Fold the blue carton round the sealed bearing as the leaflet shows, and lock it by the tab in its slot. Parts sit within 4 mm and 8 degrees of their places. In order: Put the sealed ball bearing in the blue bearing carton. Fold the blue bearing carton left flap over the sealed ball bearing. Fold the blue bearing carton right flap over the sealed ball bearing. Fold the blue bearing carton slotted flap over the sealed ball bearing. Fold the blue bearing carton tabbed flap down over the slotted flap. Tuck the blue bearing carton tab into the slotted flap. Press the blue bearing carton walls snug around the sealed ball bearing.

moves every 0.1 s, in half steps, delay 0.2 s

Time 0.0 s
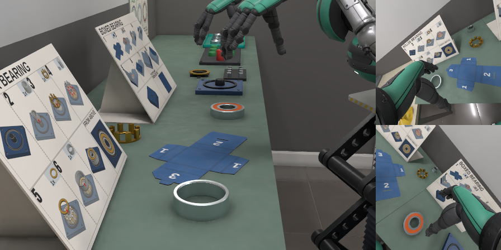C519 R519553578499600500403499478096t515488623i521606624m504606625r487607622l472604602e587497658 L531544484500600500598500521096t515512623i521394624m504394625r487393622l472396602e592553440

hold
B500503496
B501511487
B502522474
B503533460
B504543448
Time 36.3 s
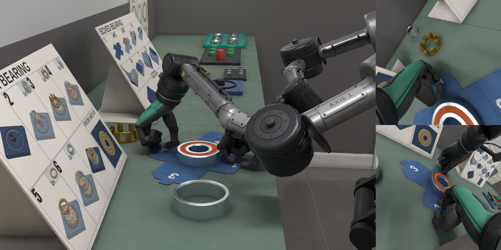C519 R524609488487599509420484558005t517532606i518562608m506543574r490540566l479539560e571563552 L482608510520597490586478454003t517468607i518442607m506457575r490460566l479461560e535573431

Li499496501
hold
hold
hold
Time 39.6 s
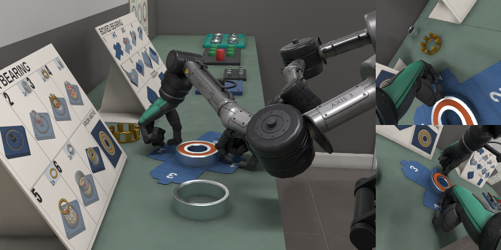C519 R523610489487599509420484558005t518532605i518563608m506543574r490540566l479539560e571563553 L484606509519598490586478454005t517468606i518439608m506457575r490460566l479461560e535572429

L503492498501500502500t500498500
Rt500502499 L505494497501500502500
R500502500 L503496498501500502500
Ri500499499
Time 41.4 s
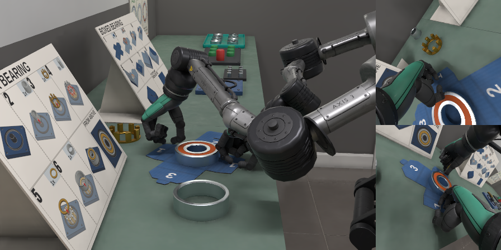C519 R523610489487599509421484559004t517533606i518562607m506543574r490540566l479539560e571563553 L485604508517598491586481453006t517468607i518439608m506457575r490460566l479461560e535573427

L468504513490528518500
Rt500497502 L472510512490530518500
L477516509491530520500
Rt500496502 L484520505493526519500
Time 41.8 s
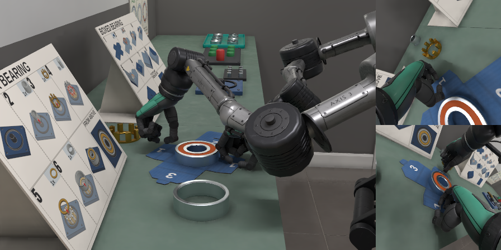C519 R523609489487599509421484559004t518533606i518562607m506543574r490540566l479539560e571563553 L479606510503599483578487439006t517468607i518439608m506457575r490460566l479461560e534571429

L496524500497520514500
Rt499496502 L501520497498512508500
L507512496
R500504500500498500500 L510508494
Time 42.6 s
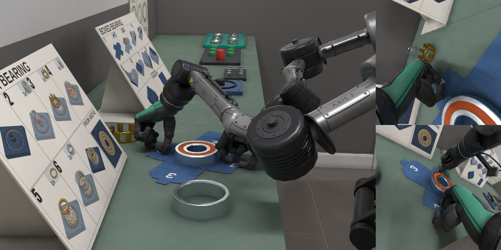C519 R522609489487599509420485558007t517530606i518562607m506543574r490540566l479539560e571563553 L478609510490598481569493428007t517468607i518437608m506457575r490460566l479461560e535572426

Rt501500500i500501501
R495504503t501501499 Li501506499
Ri500502501 Li501508499
hold
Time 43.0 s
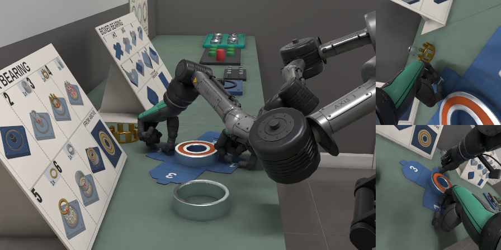C519 R522609489487599509420484558007t517530606i518561608m506543574r490540566l479539560e571563553 L479609509489598481570494428009t518468607i517433609m506457575r490460566l479461560e535573425

Ri499502501 Lt499500500i501510498
L507510496499500498500i502510497
L509510495500500500500i502511497
L509508495503500501500i502512496
Ri500502501 L509508495503500501500i502513496
Li502514495
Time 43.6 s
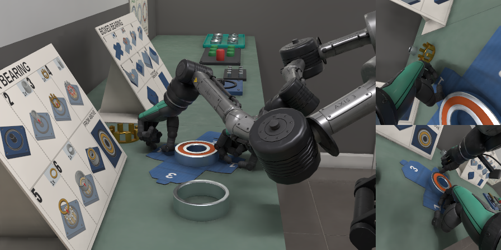C519 R522609489487599509420484558007t517530606i518561608m506543574r490540566l479539560e571563553 L479609509488598482570495428009t517468607i517433610m506457575r490460566l479461560e536573424

Li503515494
L507508496i503516493
Li503517492
Ri500502500
Li503517491
L509504495i503518490
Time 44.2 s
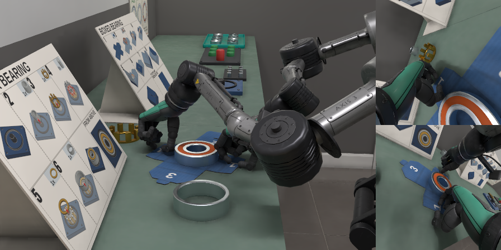C519 R522609489487599509420484558008t517530606i518562608m506543574r490540566l479539560e571563553 L479609509487598483570497429008t517468607i517434610m506457575r490460566l479461560e536573423

L509502495i504518490
Ri499501500 L509498495i504519489
L509498495498502497500
L510500496i504519488
Li504519488
Li504519488
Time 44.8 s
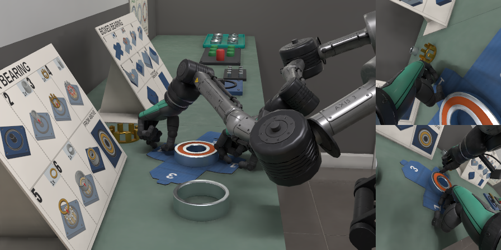C519 R522609489487599509420485557008t517529606i518563608m506543574r490540566l479539560e571563553 L479608509488598483570496428007t517468607i517435609m506457575r490460566l479461560e536573424

Li504519488
Li503519487
hold
Rt501502499i499500500 L511506495
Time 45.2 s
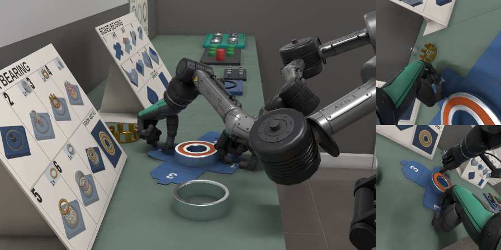C519 R522609489487599509420485558008t517529606i518562608m506543574r490540566l479539560e571563553 L479608509488598483570496428007t517468607i518436608m506457575r490460566l479461560e536572424

Li503519488
L511502495
R494504506 L511498495498500497500
Rt501503499 L513496494495500496500
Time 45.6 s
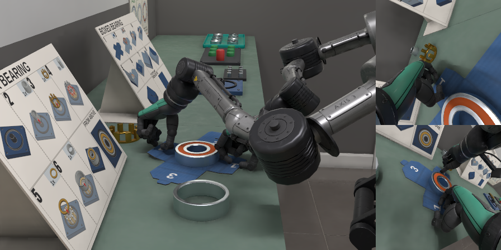C519 R522609489488599508420485557008t517529606i518562608m506543574r490540566l479539560e571563553 L479607509488598483570496428006t517468607i518438607m506457575r490460566l479461560e535572424

R496504505 L515498493494502494500
R498504504i500499500 L513496494494502494500
L507494496496500493500i500503498
R498504501 L505494497497496492500t500498499i499499500
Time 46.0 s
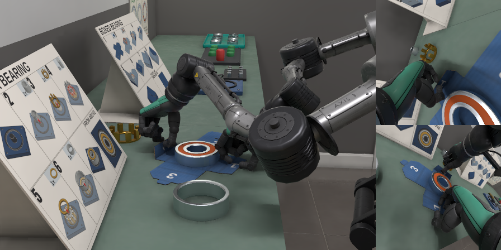C519 R523609489487599509420485558007t518530606i518562608m506543574r490540566l479539560e571563553 L481606508491597480569492428000t517470607i521452598m506457575r490460566l479461560e535572424

L507494496500490493500i499497503
L508494497505482490500t500498499i497494506
L509496499510474486500i497493507
L507500500514470484500i497493506
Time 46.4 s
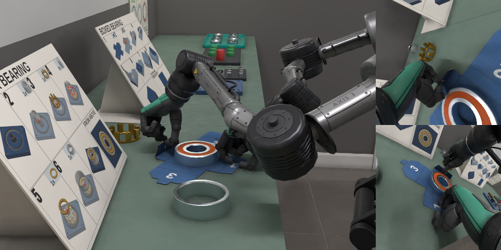C519 R523610489487599509420485558006t518531605i518562608m506543574r490540566l479539560e571563553 L482605507496598479572488432000t517468606i520450600m506457575r490460566l479461560e535571425

L504500500513472487500i497494504
L502500499507482493500t500501500i497495502
Rt500501500 Li498496501
Li498498500
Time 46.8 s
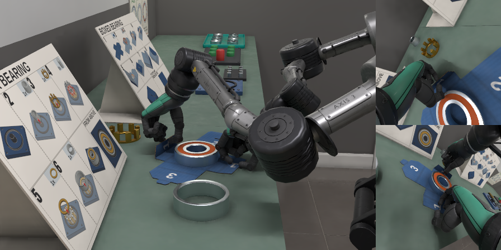C519 R523610489487599509420485558006t518531605i518562608m506543574r490540566l479539560e571563553 L484604508509599488583486445004t517467606i518440608m506456575r490460566l479461560e535573426

hold
hold
hold
R497504502499500498500 L505486497506490499500t500506500i498495498e500494488
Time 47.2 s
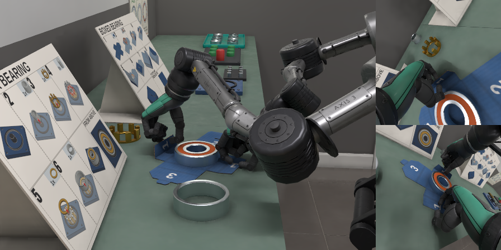C519 R523610489487599509420485558006t518531605i518562608m506543574r490540566l479539560e571563553 L484604508509599488583486446007t517468606i517436609m506456575r490460566l479461560e535573426

R496504500498502497500t499501500 L516472492511482498500t499510501i496488498
R497504499498502497500 L535470481509486499500t499510500i496487498
R498506501498502497500 L553482472504494500500t499507500
R498506501498500497500i500501500 L558496469i500499500
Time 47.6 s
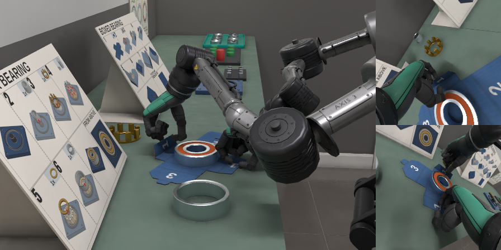C519 R523610489489599508420487559005t517532606i518562608m506543574r490540566l479539560e571563553 L488600506510599494587488453022t517477607i516425607m506456575r490460566l479461560e536573422

Rt501501500 L557510470t500501500i500503500
R497506502 L541524479
R495506503 L525530487
R491506505t501500500i500500501 L510522496
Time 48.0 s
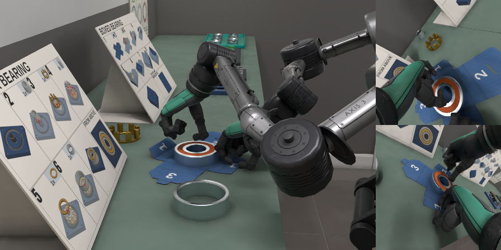C519 R523610488490599507420488559005t517532605i518562607m506543574r490540566l479539560e571564553 L498601501510599495588489453025t516481606i516425607m506456575r490460566l479461560e540575413

R486504508 L503512498i500500501
R486502508
R487500506
R487498506 Li500501502
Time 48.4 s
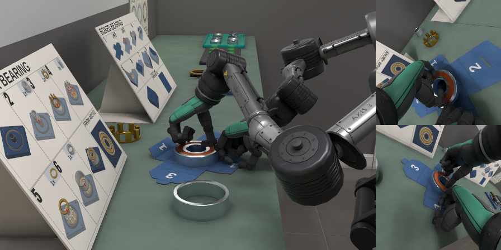C519 R522610489491599506420489558006t517531606i518561608m506543574r490540566l479539560e571564553 L500603500509599495588489453024t516480606i516425606m506456575r490460566l479461560e541576412

R487494506
R488488507t501502499 Lt501502500
R486484508501502502500 Li500500502
R484482508502502503500i499503501
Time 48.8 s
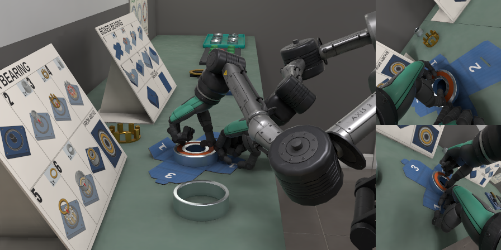C519 R522609489491599507420489558006t517530607i518561608m506543574r490540566l479539560e571563553 L500603500510599495588489453023t516479606i517426607m506456575r490460566l479461560e541576412

R484482508503502505500 Lt501504501i499500502
R481482507503500505500 L504512500t502505501
R477484509i499504500 Lt503506501i499499502
R476488510504500502500i499504500 Lt504506501
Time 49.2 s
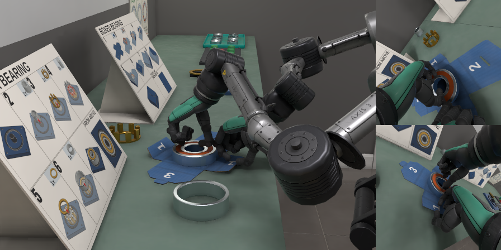C519 R521606490489599508420486559007t518530608i518560608m506543574r490540566l479539560e571562553 L499603500510599495587489453022t514478606i516426607m506456575r490460566l479461560e541575412

R477490512t500503498e495484503 Lt505506501
R480494510 Lt505506500
Lt506506500
Rt499502499i499505501
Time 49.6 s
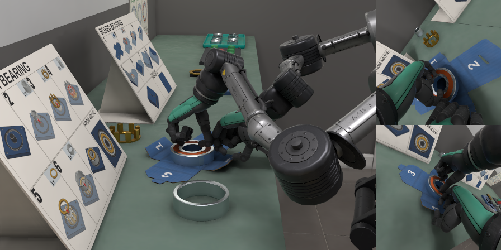C519 R519604491487599509420484558006t518531607i518561608m506543574r490540566l479539560e570560554 L499603499510599495587489453023t515479606i516426607m506456575r490460566l479461560e541575412

Lt506507500i499499502
Lt506507500
R488498503t498497501i498510500 L502506503497498495500t504512501i498493502
R485494507500500500500t497490502i497517500 L482484509491500485500t503520509i498485511
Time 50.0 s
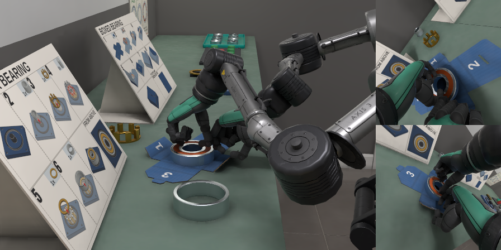C519 R518604491487599509421484559004t518532605i518561607m506543574r490540566l479539560e570560554 L499603500510599495587489452023t516479606i516426607m506456575r490460566l479461560e541575412

R489490505501500502500t498485503i497524499 L459466514486500478500t502523511i498483513
R506496499503500501500i497519498 L434464519486500478500t501518509i499485511
R522506494504498502500t500494500i499511498 L419480522489500483500t501508503i500488505
R527512495504498502500t500498499i500499500 L415496522493500488500t497497501i500501500
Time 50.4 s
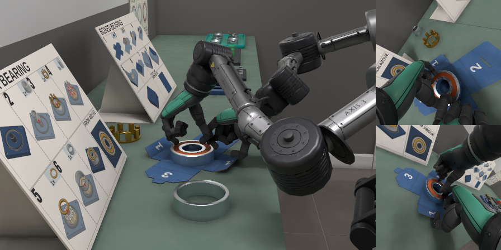C519 R517603492485598510422482559027t515520608i515582607m506543574r490540566l479539560e570559554 L494598501521597490585477453048t517499617i515414619m506456575r490460566l479461560e535571422

R523514500505500504500i501492501 L429512518493500493500t498491500i500505498
R515518505505500504500t501500499i501491501 L452524511493500493500t498491500i500505498
R504518510504500507500i501494501 L474526504496500493500t498494500i500502499
R493514511505500509500 L494522499497500495500t499498499
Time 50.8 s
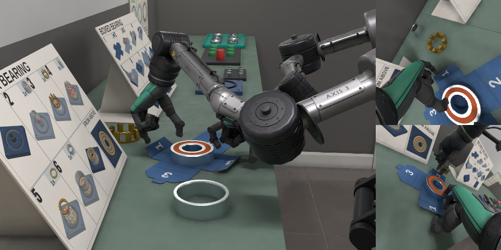C519 R521605492483598513422479558031t515517607i516582607m506543574r490540566l479539560e570561554 L479598505529594484583467455047t515496619i515413620m506456575r490460566l479461560e531566435

R486506511505500509500 L509514495498500497500t500499499
R481500512504500507500 L519508488
R481498512505500504500 L522502486t501500500
R481498512505500504500 L523500488
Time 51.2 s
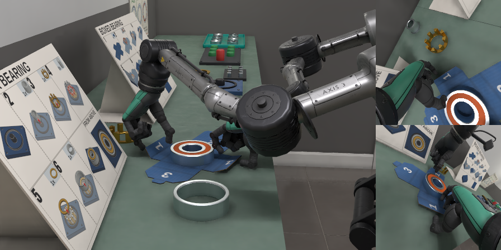C519 R520607494478596516423473557028t516517607i516577607m506543574r490540566l479539560e571561555 L479602504533593482581462455042t514492618i515414619m506456575r490460566l479461560e531567435

R480496510502500503500e496488505 L520500490502500499500
R480492510499498506500 L514498492503498498500
R481488507495498508500 L511496491507496496500
R484486508492496510500i499503501 L511490491510494494500i501503500e502500477
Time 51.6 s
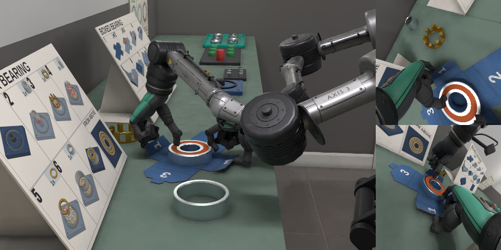C519 R516606496474595518424469556028t516517607i516576607m506543574r490540566l479539560e570559555 L483602502533593483581463455044t515492618i514411619m506456575r490460566l479461560e533569431

R484482505489496509500t499500500 L511486491512494493500i501504500
R484482505489496509500 L511484491512496493500i501506500
R484484505486496508500 L513486490512494493500
R484484508484494508500i500499500 L514486489514494492500i500507500
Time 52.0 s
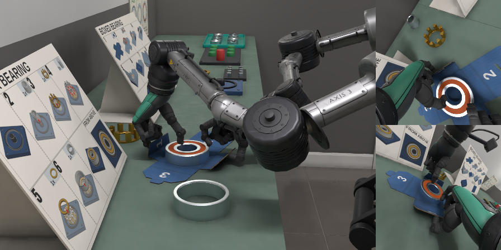C519 R513604497469594513424467557029t516516607i516578608m506543574r490540566l479539560e571559559 L485600501537592490582463456044t515492618i515410619m506456575r490460566l479461560e533569427

R480486510483494506500t501500500 L516488488515492491500
R477488509482494504500 L518492487514494489500i500507500
R477492509484496501500 L518494487509494488500i500506500
R477496509489498497500 L518496487505496490500
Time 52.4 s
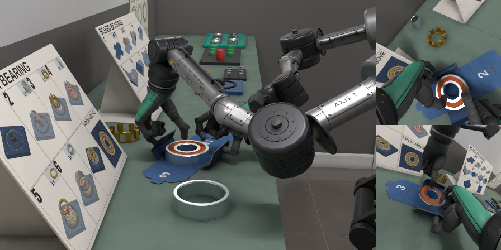C519 R509601498463593499423470557029t515516607i516578608m506543574r490540566l479539560e573558565 L488597499542591503582463455042t515492618i515414619m506456575r490460566l479461560e535571422

R479498511491500494500t501501500e502492511 L519496488502498492500
R480502510493500493500 L519498488501498494500
R483504511493500493500 L520502490
R486508508495500491500 L520504490
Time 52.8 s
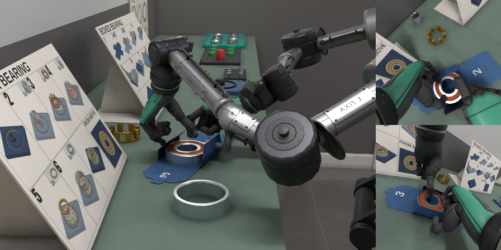C519 R505600500466594493422476558029t516516607i516578608m506543574r490540566l479539560e574557568 L491596497547588506581460456043t515492618i515413619m506456575r490460566l479461560e536572419

R486512508496500493500 L518508491
R486514508497502495500 L515512493499502498500i500513500
R488516507498502497500t501502499 L511514495499502498500i500517500
Li501520500
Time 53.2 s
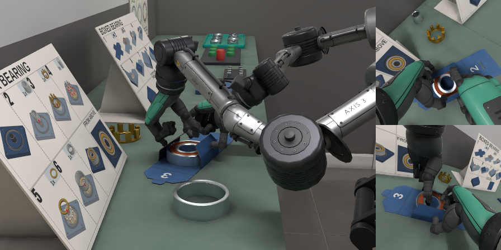C519 R504600500471595489420483558030t516515607i516578608m506543574r490540566l479539560e575558569 L493595496546589507581462456047t515492618i515404618m506456575r490460566l479461560e538573416

Rt501503499 Li501523500
Li502523499
Li502523499
Rt499500500 L510510496i502523499
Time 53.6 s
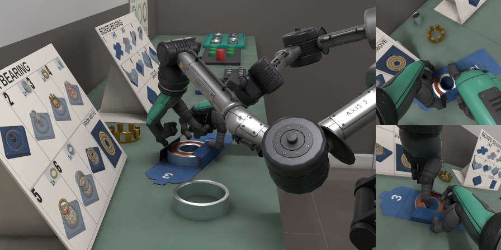C519 R502601501473595487421485559028t517517606i516577608m506543574r490540566l479539560e575558569 L493596496544589508582463456046t515492618i515407618m506456575r490460566l479461560e538573416

Li502523499
Rt499499500
hold
Rt499498501i499504501
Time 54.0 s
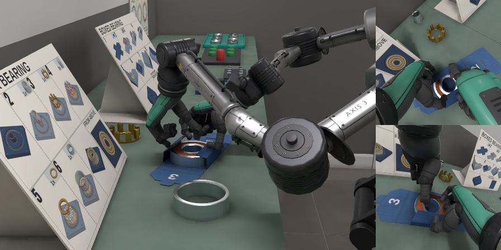C519 R502601501472595488421484559026t516518606i516575607m506543574r490540566l479539560e575558569 L493596495545589507582462456042t515492618i514414619m506456575r490460566l479461560e538573416

hold
Ri499505501 L508504502
Ri499505501 L505500504499500498500
Ri499506501 L504496502499498498500
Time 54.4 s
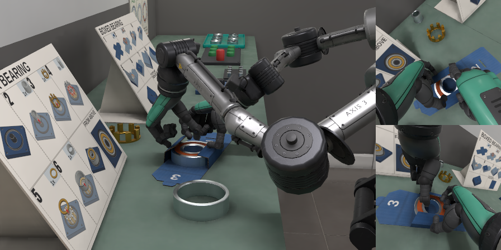C519 R502601501472595488421484559027t516517607i516575607m506543574r490540566l479539560e575558569 L493596495545589507582462456041t515492618i514416619m506456575r490460566l479461560e538573416

L507492500501498497500i503515499
Rt500498500i499506502 L512490500501498497500
L515494498501496497500i503515498
Ri499506502 L517498497500496500500
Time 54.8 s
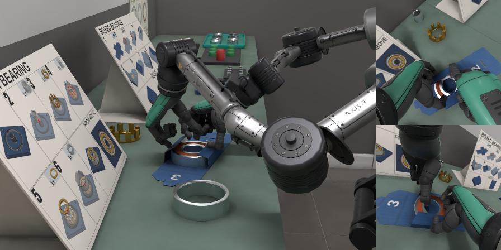C519 R502601501472595488421484559027t516517607i516576607m506543574r490540566l479539560e575558569 L494596495546589508582461458042t515492618i514415620m506456575r490460566l479461560e538573416

L517504497501496502500i503517497
L515510498501498502500
Ri499507502 L513510499i503520497
Rt502499500 Li502520497
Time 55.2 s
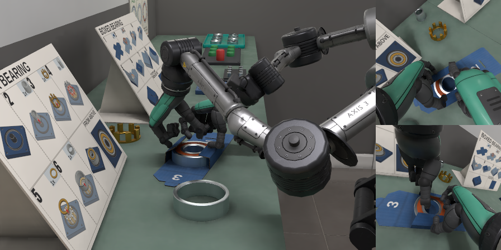C519 R502601501472595488421484559028t515516607i516576607m506543574r490540566l479539560e575558569 L495596494544589510584463461044t515492618i515411620m506456575r490460566l479461560e539574413

Li502521497
hold
L510506501500502496500i502522497
Ri498508503 L508502502
Rt502498500 L504494502500500496500
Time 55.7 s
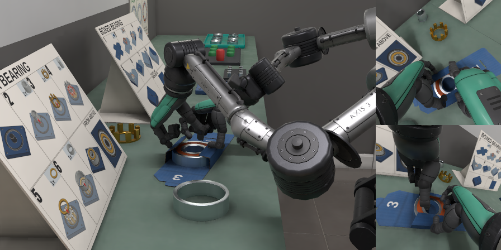C519 R503601501472595488421484559028t515517607i516576607m506543574r490540566l479539560e575558569 L495596494543590511585464461043t515492618i516412619m506456575r490460566l479461560e540574413

L506490501i502523496
L511488498
Ri498510502 L514488496501500502500i502523496
Ri499506501 L515498493i501509498
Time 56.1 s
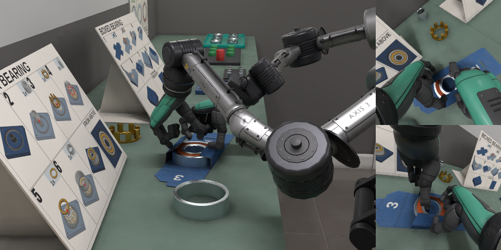C519 R502601501472595488421484559032t517516607i515582610m506543574r490540566l479539560e575558569 L496594494544589511585463462034t515492618i517431616m506456575r490460566l479461560e539574413

Rt500503500i501494500r500500499l500500499 L509506495502496503500i499490503
Rt499508499i502487498m500500497r500500497l500500498 L502512496502498503500i498482504
Rt499513498i502483496l501500497 L499514498502498503500i498483503
Ri502489496m500500497r500500497 L498514501502498503500
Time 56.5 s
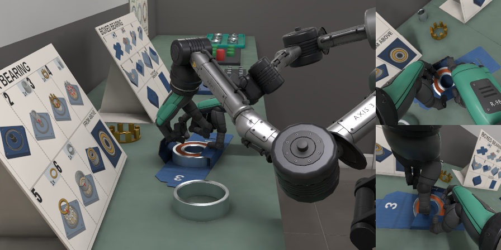C519 R502601501473595488421485559028t517517607i516578609m506543573r490540565l479539559e575558569 L498595493542590512586465463037t515492618i516424618m506456575r490460566l479461560e541574410

Rt498494501i499506500m500500503r500500502l500500502 L499510503502496503500t499500500
Rt498488501m500500503r500500502l500500502 Lt499500500i500498500
Rt498487501i499508501r500500502 Lt500500499
Rt499489501r500500501l500500501 Lt501500500i500497500
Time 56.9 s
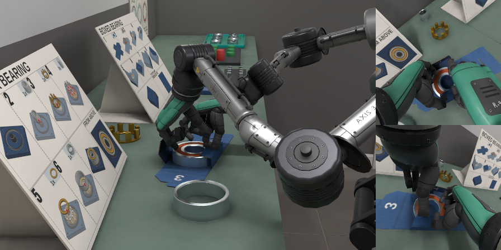C519 R502601502472595488421484559024t516520606i516576608m506543574r490540565l479539559e575558569 L498597493539591514588468464041t514492618i515416619m506456575r490460566l479461560e542575409

Rt499491500
Rt499492500 Li500496500
R504508495502496499500 L499498498
R507492493504484502500t499493499 L497478502494494499500
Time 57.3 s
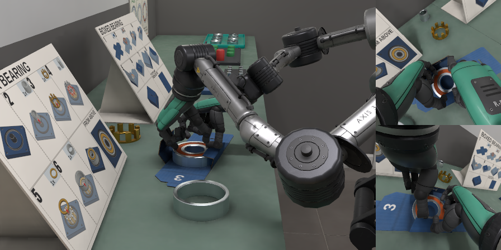C519 R502601502472595488421485559029t516517607i516577607m506543574r490540566l479539560e575558569 L498597493539591514588468464041t515492618i515416619m506456575r490460566l479461560e542575409

R513474490508472505500 L490458506491490496500
R523462488513474506500 L477452512486492497500i499500500
R538464488515482505500t501499498e496474509 L465464515485498498500i500501500
R554478485517492504500t501502498e492480495 L455484518483504499500i500502500
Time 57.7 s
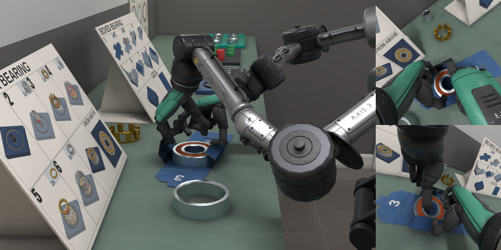C519 R505596500472595490413480545034t515511608i516577607m506543574r490540566l479539560e575555572 L495590494540591510588464471043t515492618i515412619m506456575r490460566l479461560e538572414

R563492484520500502500t501504499e489490483 L452502518484506501500
R562512483520504502500t501504499e488502472 L457520515484506501500
R550532486518504503500t500502499e488510470 L469534510487506501500
R524552492514504503500 L487546506491504501500
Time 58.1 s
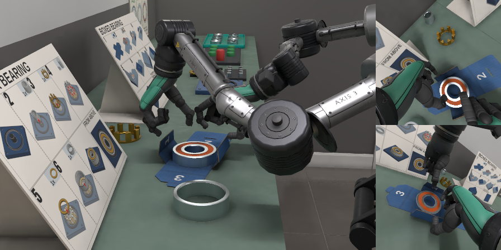C519 R515595497470595500413473542030t516515607i516577607m506543574r490540566l479539560e574553570 L487590497541591500587460472042t516492618i515414619m506456575r490460566l479461560e533567424

R500556500510502505500 L501548502496502500500
R492538503 L504534500
hold
R500502500
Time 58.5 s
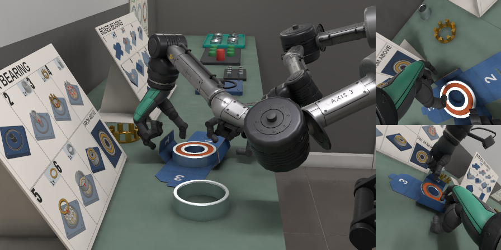C519 R517604497468594508415467541029t516516607i516577607m506543574r490540566l479539560e573557566 L485599498541591495587459472042t515492618i515414619m506456575r490460566l479461560e533569426

hold
Rm500500501
hold
R496500500 L503498498
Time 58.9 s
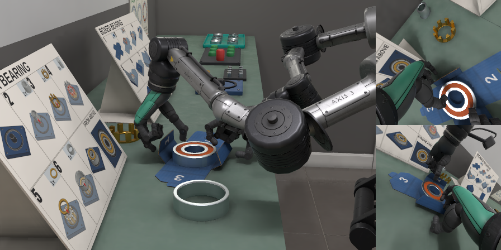C519 R517604497468594508415468541029t516516607i516577607m506543574r490540566l479539560e573557566 L485599498541591495587459472042t515492618i515414619m506456575r490460566l479461560e533569426

R488496503497500502500 L510496496502498496500
R482494504493498504500 L514494496506496494500
R482490504491498505500 L516490495509494492500
R483488503489496505500m499500500 L515488493512494493500
